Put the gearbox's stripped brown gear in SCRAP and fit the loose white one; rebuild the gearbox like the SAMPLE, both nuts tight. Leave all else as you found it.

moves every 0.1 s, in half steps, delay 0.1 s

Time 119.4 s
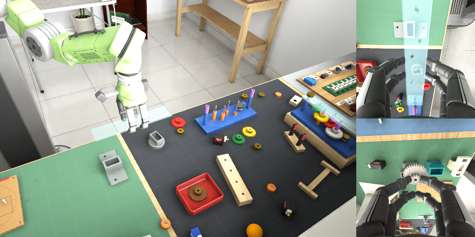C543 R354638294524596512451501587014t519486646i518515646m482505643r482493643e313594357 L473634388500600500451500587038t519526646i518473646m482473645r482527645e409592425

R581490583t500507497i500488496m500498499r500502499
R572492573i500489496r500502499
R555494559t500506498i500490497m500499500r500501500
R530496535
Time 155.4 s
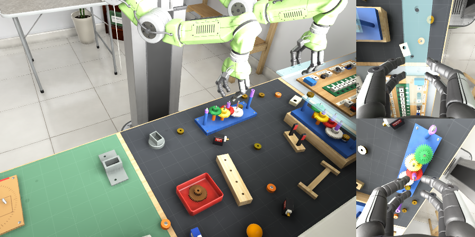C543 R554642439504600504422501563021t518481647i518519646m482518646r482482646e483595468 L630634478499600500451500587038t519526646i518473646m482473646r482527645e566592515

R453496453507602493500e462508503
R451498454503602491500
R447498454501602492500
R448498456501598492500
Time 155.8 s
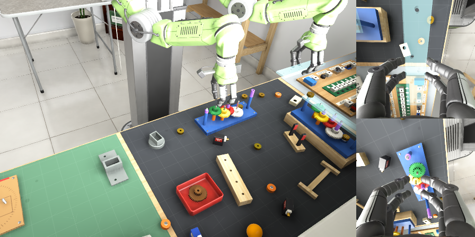C543 R543641427513599500496500600021t518481647i518519646m482519646r482481646e472596469 L630634477499600500451500587038t519526646i518473646m482473646r482527645e566592515

R455496465499580492500
R467498475497558496500
R481498487498530498500
hold
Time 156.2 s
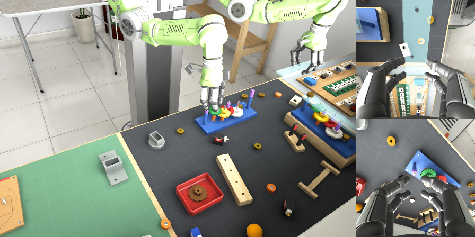C543 R536641421516599493539500592021t518481647i518519646m482519646r482481646e467596472 L630634478500600500451500587038t519526646i518473646m482473646r482527645e566592515

R498500500500500500500
hold
hold
hold
R498512502
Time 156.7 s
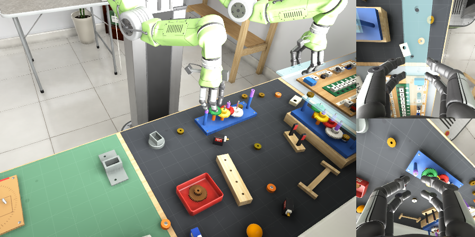C543 R536641421516598493541500591021t518481647i518519646m482519646r482481646e467596472 L630634477500600500451500587038t519526646i518473646m482473646r482527645e566592515

R500526502
R500530500
R498526500t500503500i500498500m500498500r500502500
R498520500t500505500i500496500m500496500r500504500
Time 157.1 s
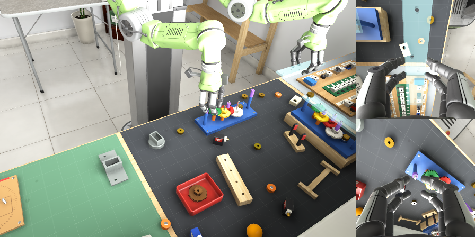C543 R536646421516599493540500591021t518481647i518519646m482519646r482481646e466598472 L630634477500600500451500587038t519526646i518473646m482473646r482527645e566592515

R498510500t500505500r500504500
Rt500505500i500496500m500496500r500505500
Rt500504500i500496500m500496500r500505500
Rt500501500m500496500
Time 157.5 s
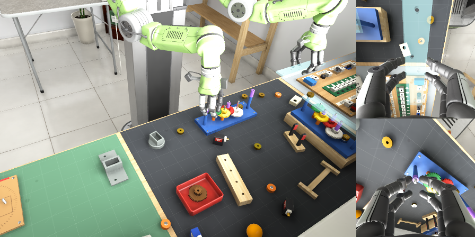C543 R536648421516598493540500591012t518487647i518515646m482515646r482485646e466598472 L630634477500600500451500587038t519526646i518473646m482473646r482527645e566592515

Rt500502500i500499500m500499500r500501500
R498496502t500506497i500493497m500494497r500506497
R498478502t500510496i500487495m500489495r500512495
R498456502t500512494i500484493m500487494r500514493
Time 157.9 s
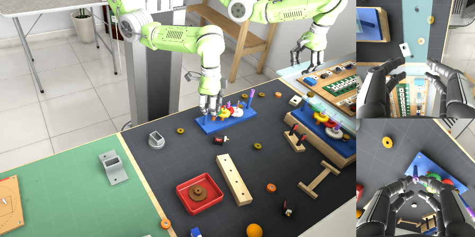C543 R536648421516598493540500591009t518488647i518513646m482510645r482491645e466598472 L630634477500600500451500587038t519526646i518473646m482473646r482527645e566592515

R501448504500498500500i500485494
R507456507500494500500t500513495m500491496r500509496
R523480514500486500500t500511495
R540504521500478500500i500485493
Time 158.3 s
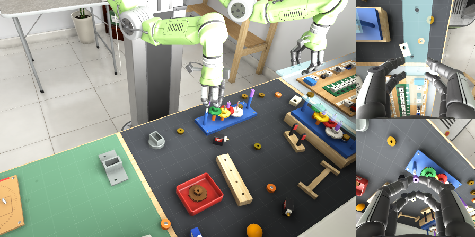C543 R537639421516598493538500592007t519489646i518513646m482507643r482495643e467595472 L630634477500600500451500587038t519526646i518473646m482473646r482527645e566592515

R556522529502468500500
R562528532502462500500
R554526529500468500500
R536518522500478498500
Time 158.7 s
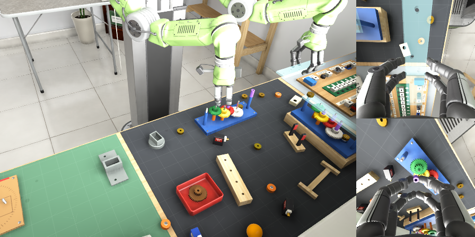C543 R550643428517599498514500599007t519490646i518513646m482506643r482495644e475596469 L630634477500600500451500587038t519526646i518473646m482473646r482527645e566592515

R519508513500488498500
hold
hold
hold
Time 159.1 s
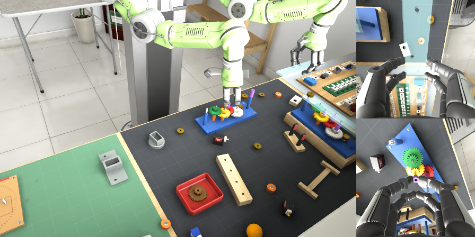C543 R554645430517599499507500600007t519490646i518513646m482506643r482495644e477596468 L630634477500600500451500587038t519526646i518473646m482473646r482527645e566592515

R498508498
R498518498
R498526500
R498528500t500508497i500488495m500493497r500507497
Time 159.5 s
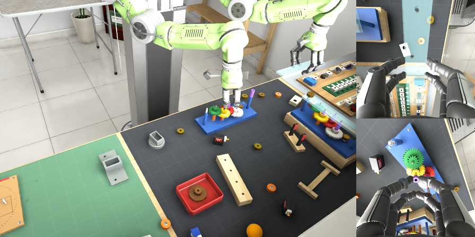C543 R554647430517599499507500600007t519490646i518513646m482506643r482495644e477597468 L630634477499600500451500587038t519526646i518473646m482473646r482527645e566592515

R496520501t500503499i500496499m500498499r500502499
R498510500t500499500i500501500m500501500r500499500
Rt500499500i500501500m500501500r500499500
Rt500498500i500502500m500502500r500498500
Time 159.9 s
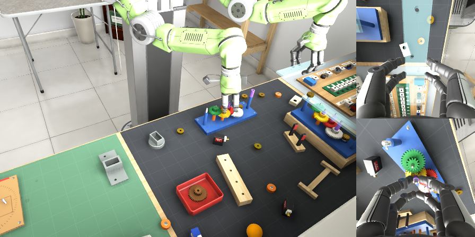C543 R554651430517599499507500600009t519489646i518514646m482507644r482494644e476598468 L630634477500600500451500587038t519526646i518473646m482473646r482527645e566592515

Rt500498500i500502500m500502500r500498500
Rt500494500i500505500m500505501r500493501
Rt500493500i500506501m500507502r500492502
Rt500495500m500507502r500492502
